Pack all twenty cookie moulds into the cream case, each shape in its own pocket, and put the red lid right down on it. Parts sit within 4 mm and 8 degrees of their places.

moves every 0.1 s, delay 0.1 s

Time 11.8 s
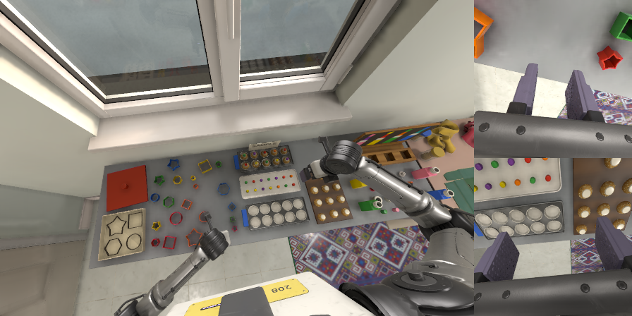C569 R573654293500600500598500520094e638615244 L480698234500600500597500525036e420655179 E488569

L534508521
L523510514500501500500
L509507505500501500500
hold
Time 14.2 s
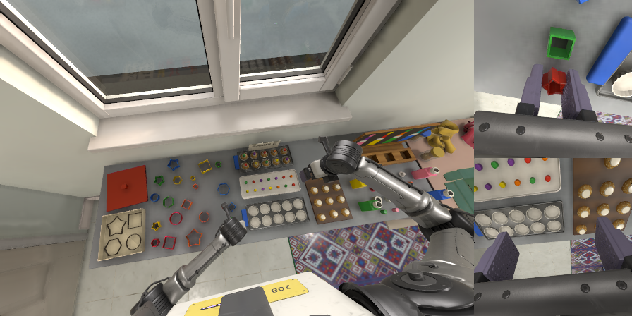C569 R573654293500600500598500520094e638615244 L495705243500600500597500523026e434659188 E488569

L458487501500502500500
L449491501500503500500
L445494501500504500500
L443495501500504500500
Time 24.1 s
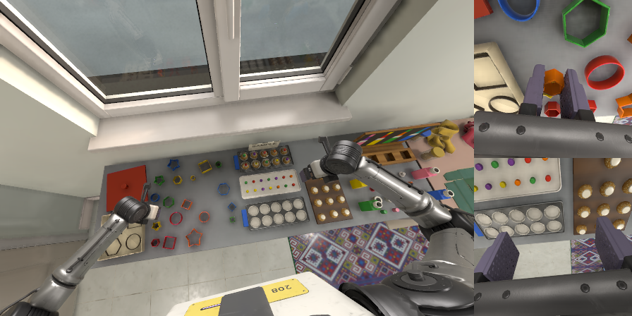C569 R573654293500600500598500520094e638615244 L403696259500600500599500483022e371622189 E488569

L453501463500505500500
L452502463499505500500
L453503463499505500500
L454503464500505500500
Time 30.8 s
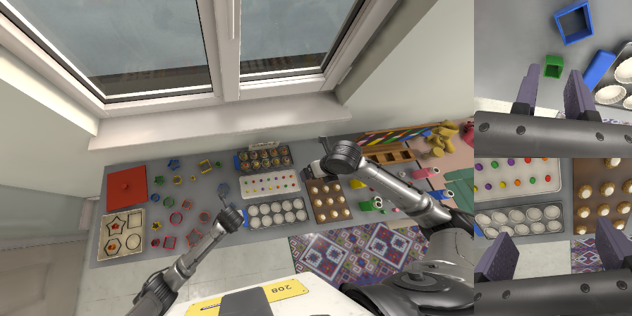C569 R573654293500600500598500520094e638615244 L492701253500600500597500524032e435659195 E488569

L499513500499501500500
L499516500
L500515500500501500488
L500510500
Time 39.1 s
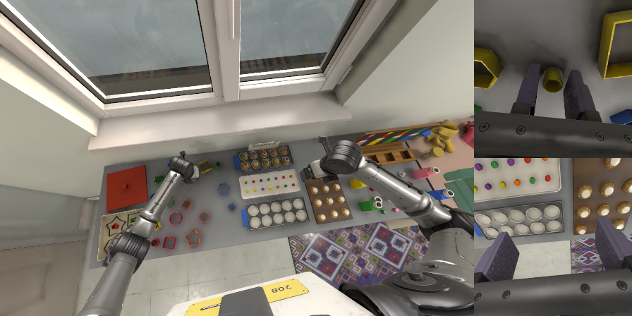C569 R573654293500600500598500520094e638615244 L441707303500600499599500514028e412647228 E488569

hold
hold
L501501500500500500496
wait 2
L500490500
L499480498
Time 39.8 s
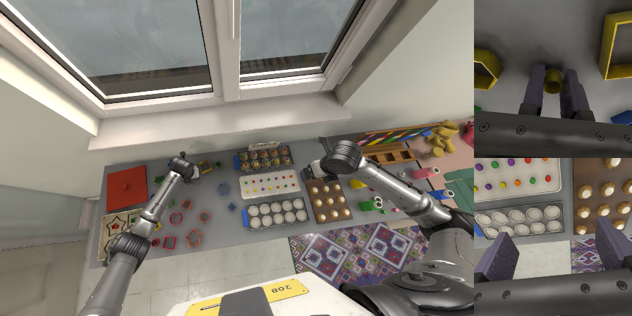C569 R573654293500600500598500520094e638615244 L441708303500600500599500514022e412647228 E488569

L490476489
L480480477
L471485465
L466490458e464491461
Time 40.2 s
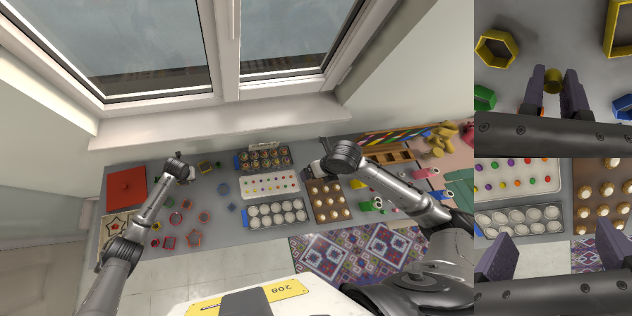C568 R573654293500600500598500520094e638615244 L437699299500600500599500514022e406647223 E488569

L464494456e463487458
L463496455
L463498455
L463499455
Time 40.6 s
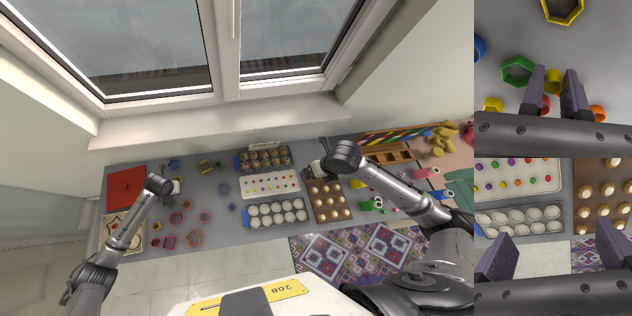C569 R573654293500600500598500520094e638615244 L424696283500600500599500514022e391642206 E488569

L463500456
L463500456
L463501455
L463502455
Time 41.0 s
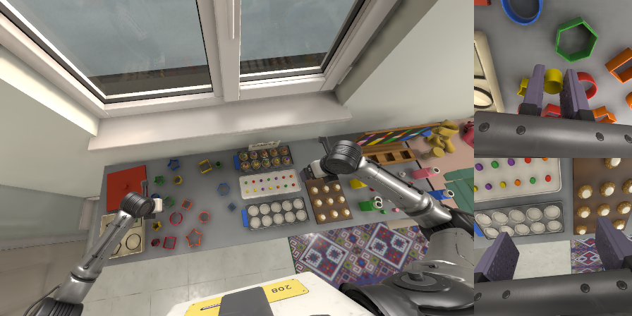C569 R573654293500600500598500520094e638615244 L407696262500600500599500514022e379631188 E488569

L463503455
L464503456
L465504457
L466505459
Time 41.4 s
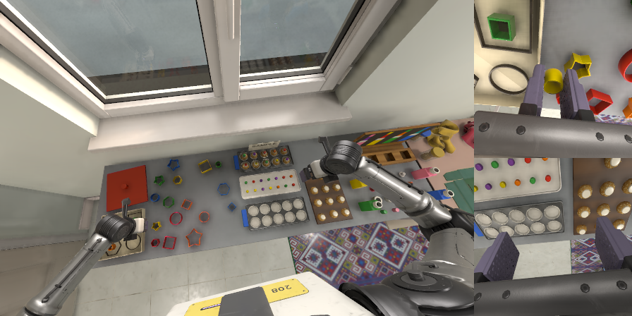C569 R573654293500600500598500520094e638615244 L392697244500600500599500514022e369615174 E488569

L473505468
L483504479
L493503491
L498501497
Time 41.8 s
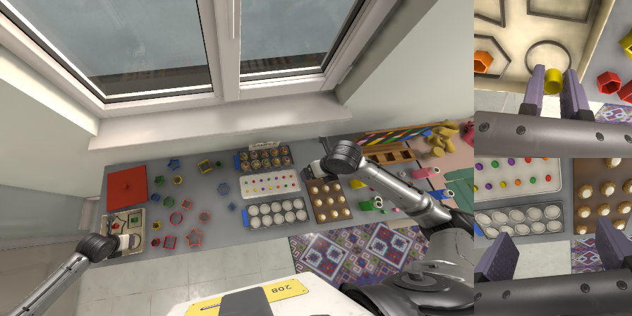C569 R573654293500600500598500520094e638615244 L381698230500600500599500514022e364601169 E488569

hold
hold
L500502501
L499505501
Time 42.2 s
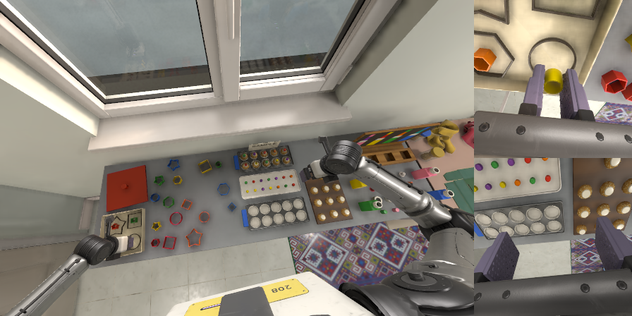C569 R573654293500600500598500520094e638615244 L380699229500600500599500514022e363601169 E488569

L499509500
L500512500
L501514500
L500514500
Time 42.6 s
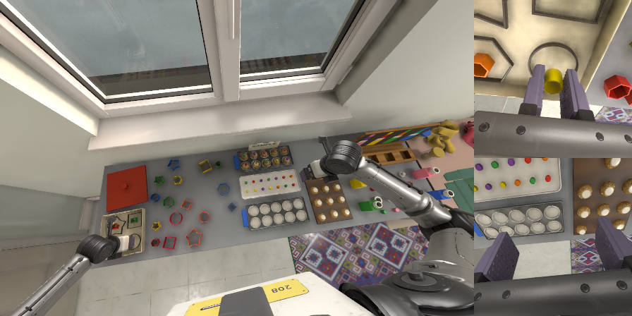C569 R573654293500600500598500520094e638615244 L380702230500600500599500514022e365604168 E488569

L500510500
L499507500500500500510
L500503500500500500506
hold
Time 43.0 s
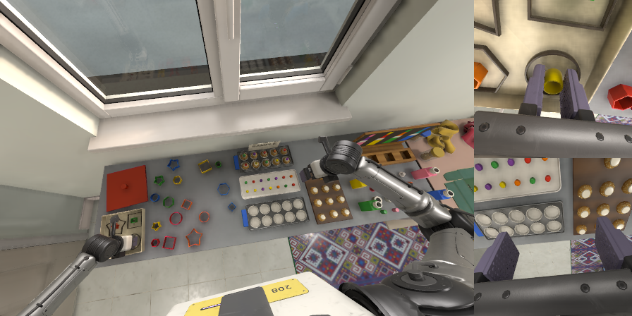C569 R573654293500600500598500520094e638615244 L380706230500600500599500514022e367608168 E488569

hold
hold
hold
hold
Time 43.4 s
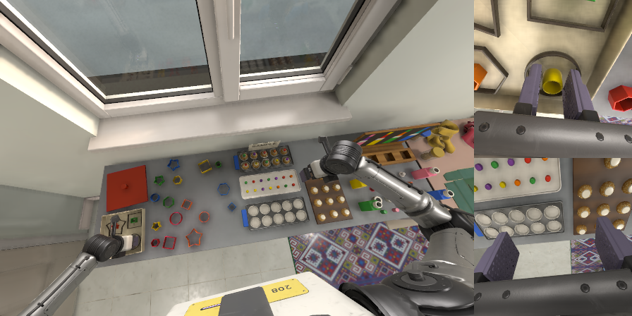C569 R573654293500600500598500520094e638615244 L380707230500600500599500514028e367608168 E488569

hold
L500491500
L502482501500499500520
L509477507500496500500
L519480514500492500500
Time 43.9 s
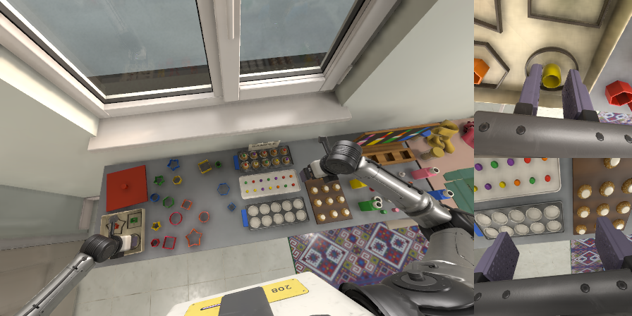C569 R573654293500600500598500520094e638615244 L380703230500600500599500515028e365605168 E488569

L531487522500489500500
L538495526500487500500
L539503527500486500500
L536507525500487500500
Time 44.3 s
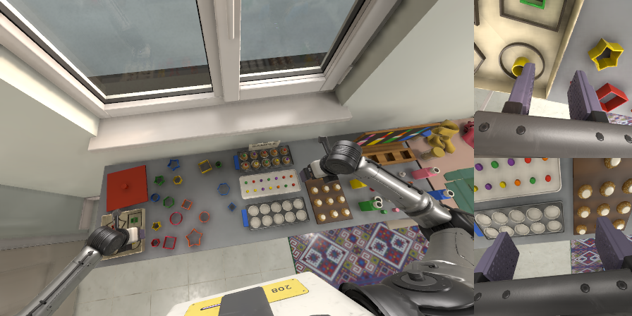C569 R573654293500600500598500520094e638615244 L391697238500600500596500529047e369612170 E488569

L526508519500489500500
L516507511500491500500
L507505505500494500500
hold
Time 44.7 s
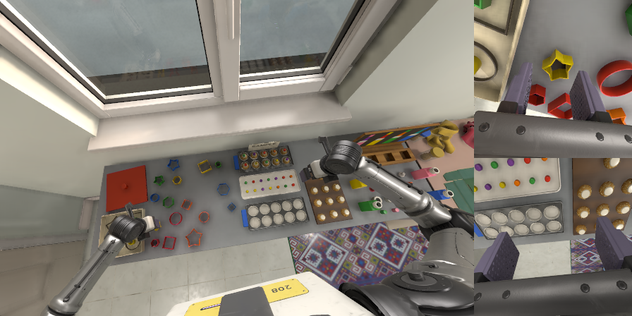C568 R573654293500600500598500520094e638615244 L403700246500600500590500544048e377626173 E488569

hold
hold
L499506499
L500513499500501500500
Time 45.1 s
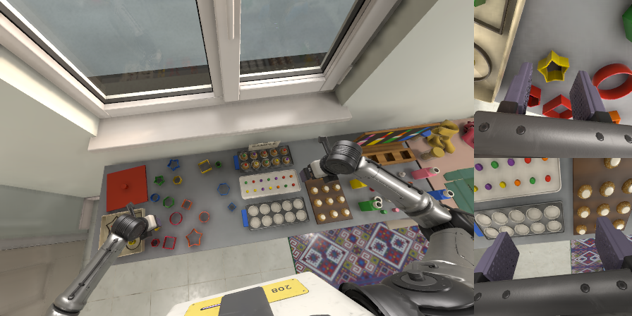C569 R573654293500600500598500520094e638615244 L403701246500600500589500546048e378627174 E488569

L501516499
L501515500501500500487
L500510500
L499505500500500500500
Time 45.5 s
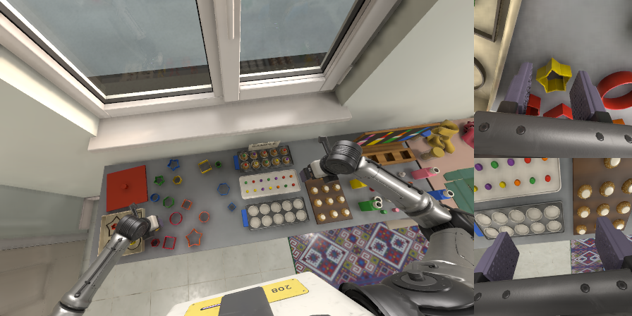C569 R573654293500600500598500520094e638615244 L403706246500600500589500546048e380629174 E488569

hold
L500500500
hold
hold
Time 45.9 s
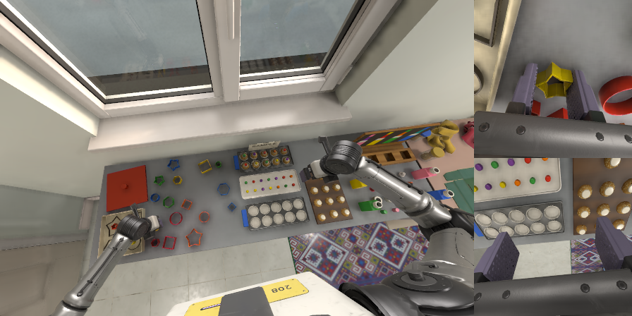C569 R573654293500600500598500520094e638615244 L403708246500600500589500546038e381630174 E488569

hold
hold
L500489500
L497478500500502500500
L484473500500506500500
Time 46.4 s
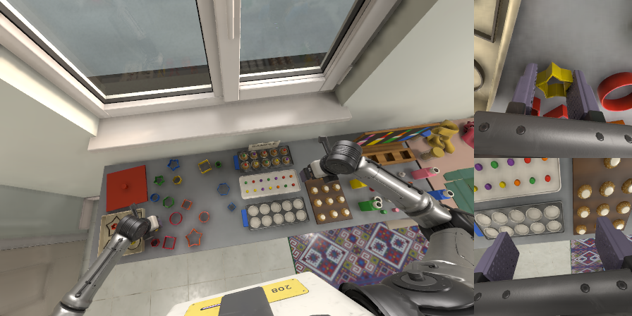C569 R573654293500600500598500520094e638615244 L403705246500600500589500546038e380629174 E488569

L469476500500511500500
L455483500500515500500
L446491500500517500500
L442497499500519500500
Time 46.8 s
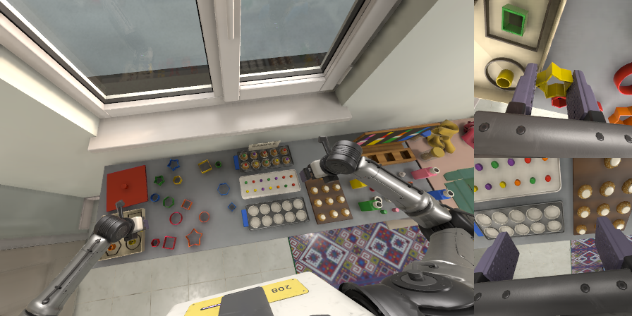C569 R573654293500600500598500520094e638615244 L390696246500600500595500530038e371618174 E488569

L442500500500520500500
L443503500500520500500
L447506500500518500500
L459507499500516501500
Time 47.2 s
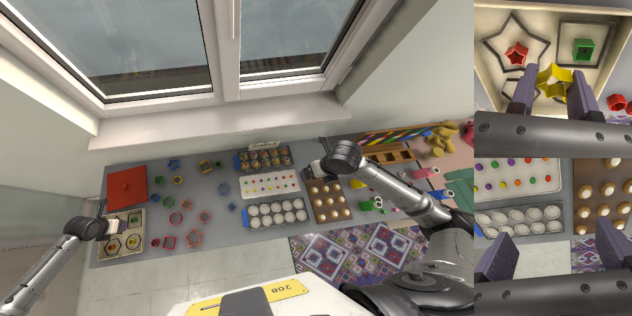C569 R573654293500600500598500520094e638615244 L366697246500600500600500503038e364607177 E488569

L474506499500513501500
L488504500500508500500
hold
hold
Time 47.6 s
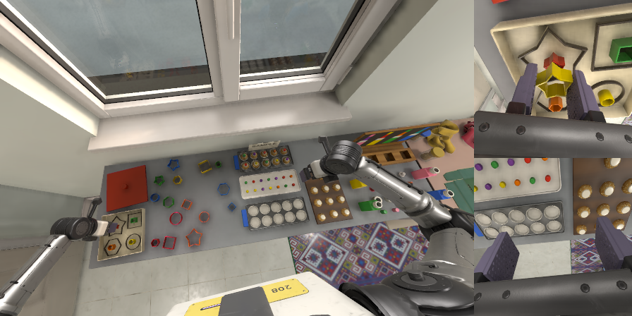C569 R573654293500600500598500520094e638615244 L356699245500600500599500487038e363606179 E488569

hold
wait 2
L501500500
hold
hold
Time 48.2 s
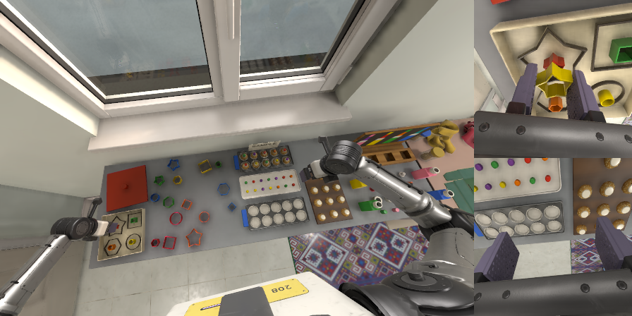C569 R573654293500600500598500520094e638615244 L356699245500600500599500487038e363606179 E488569

hold
L500504501
L500508501
L500513500
L500516500
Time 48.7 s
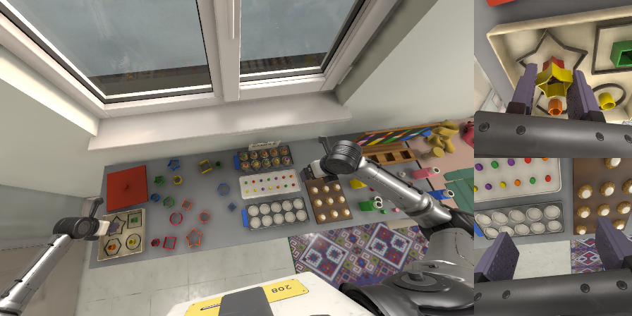C569 R573654293500600500598500520094e638615244 L356701246500600500599500487038e364608179 E488569

L500515500
L500512500500499500506
L499506500
hold
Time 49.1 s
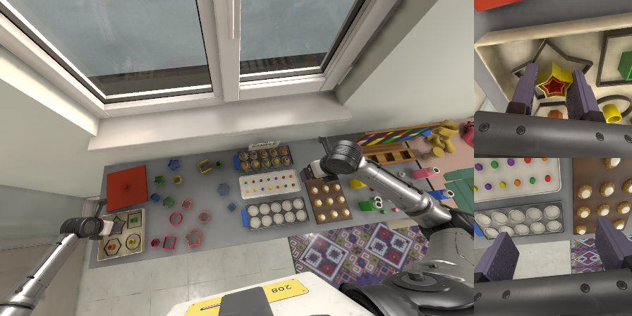C569 R573654293500600500598500520094e638615244 L356707246500600500599500488038e366612180 E488569

hold
hold
hold
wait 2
L500490500
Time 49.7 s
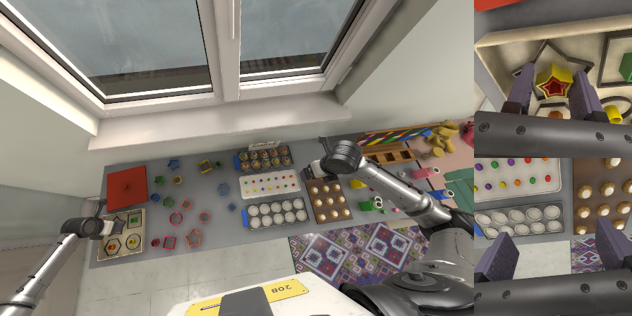C569 R573654293500600500598500520094e638615244 L356707246500600500599500488044e366613180 E488569

L503481499500501500496
L512477496500503500500
L525480491500506500500
L539486487500508500500
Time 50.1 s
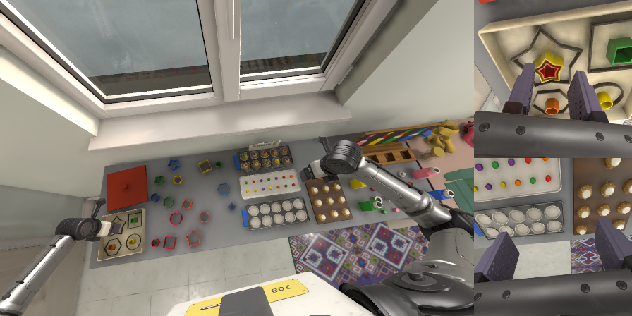C569 R573654293500600500598500520094e638615244 L359700245500600500599500485040e364607178 E488569

L547492484500508500500
L549498483500509500500
L549501483500510500500
L550503484500510499500
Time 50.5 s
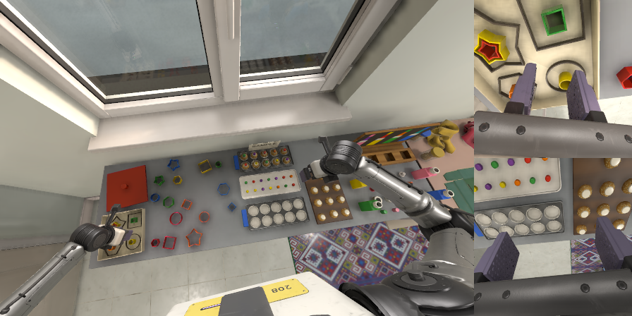C569 R573654293500600500598500520094e638615244 L378697238499600500596501473040e362602175 E488569

L550504484500510499500
L547506484500510500500
L543508485500509500500
L533508489500507500500
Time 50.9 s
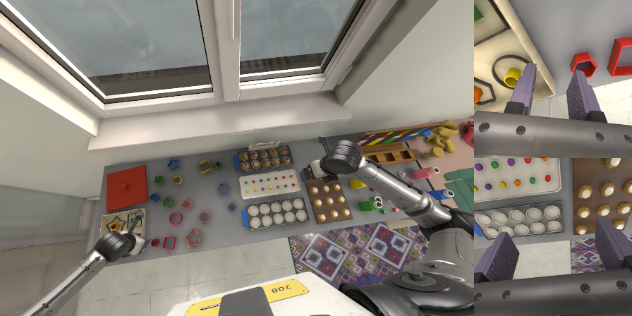C569 R573654293500600500598500520094e638615244 L396698232500600500592500461040e365607171 E488569

L521506493500506500500
L509503497
hold
hold
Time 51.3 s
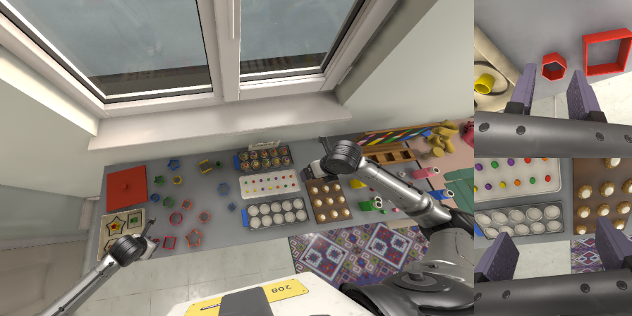C569 R573654293500600500598500520094e638615244 L406701229499600500588501453040e369612169 E488569

hold
hold
hold
L499500500
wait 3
L500506500500501500500
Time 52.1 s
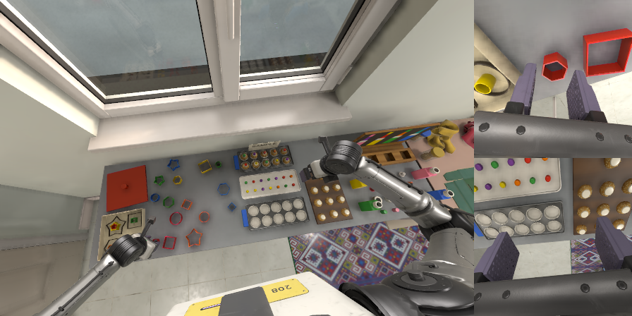C569 R573654293500600500598500520094e638615244 L405701229500600500588501453040e369612169 E488569

L501513499
L501516499500501500500
L501515499499501500488
L500510500
